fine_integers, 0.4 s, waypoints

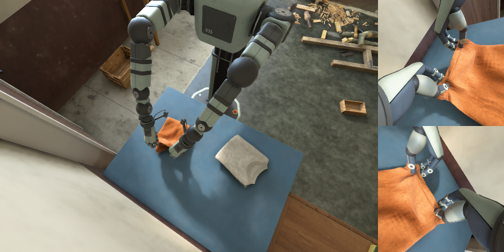R 618 -53 896, -8 8 -99, 90 44 -4, 1, tips 14 39 101, 17 52 106, 3 54 105, -10 48 102. L 608 59 896, -9 -9 -99, -91 42 5, 2, tips 14 -35 103, 18 -50 105, 3 -50 105, -11 -45 102. Base. Camera 744 256 1748, -30 -23 -93, -51 86 -5
61830,-5315,89625,-16027,-25695,-352,104,1417,3934,10134,1714,5215,10563,346,5380,10460,-1030,4822,10230,60840,5923,89642,16313,-25353,328,230,1402,-3488,10295,1765,-5003,10527,315,-4952,10526,-1054,-4516,10236,0,0,0

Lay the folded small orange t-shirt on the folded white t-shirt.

61466,-5635,88132,-17001,-26084,-2386,0,1455,4736,9805,1694,4070,10143,379,5036,10346,-1001,4855,10231,60772,6065,88204,17062,-25874,2221,0,1503,-4886,9698,1666,-3915,10132,351,-4411,10302,-1035,-4493,10229,-1,1,0
